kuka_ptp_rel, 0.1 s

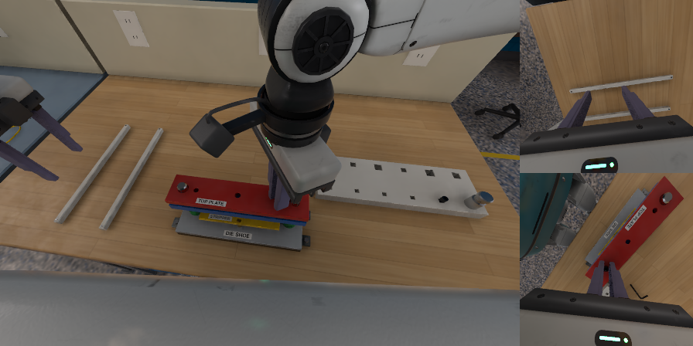R joints 111 19 -93 120 109 -83 -15, 300 -24 136, 0 0 -100, 91 41 0, 12. L joints 119 81 -117 102 -85 91 -76, 400 461 88, 0 0 -100, 99 -10 0, 73. Torso joints 342. Camera 141 2 449, 56 2 -83, 4 -100 0

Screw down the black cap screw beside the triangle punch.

R: PTP_REL {A1 0.86, A2 0.11, A3 -0.94, A4 -0.24, A5 0.45, A6 0.87, A7 11.09}
R: GRIP(9.0)
